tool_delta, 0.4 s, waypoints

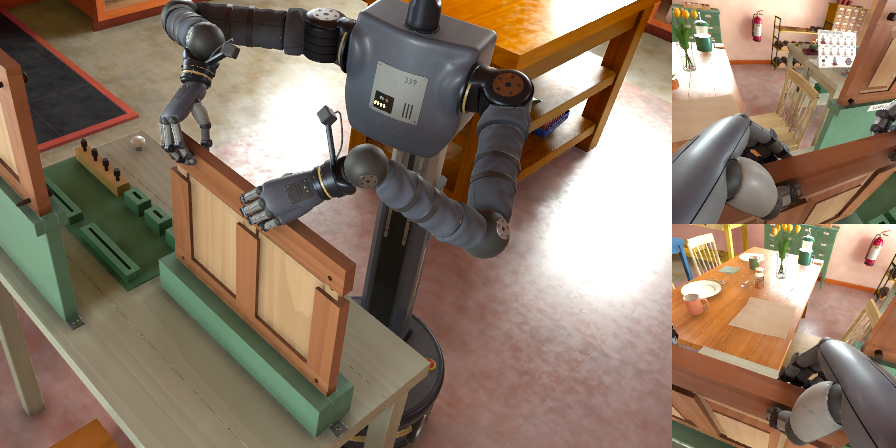R -187 788 1092, 35 86 -37, -71 -2 -71, 19, tips 16 30 124, 21 63 125, 4 63 125, -13 63 122, -27 63 109. L -65 785 968, -48 71 52, 76 5 64, 19, tips 15 -30 124, 21 -64 126, 4 -63 125, -12 -62 121, -27 -60 109. Base. Camera 1194, 6 65 76, 100 -10 0

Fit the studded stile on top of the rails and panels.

R496501507500500500485t504533486i499483494m500491497r500496499l500498499 L495500506500500500485t503468487i499518494m500508497r501503499l501502499
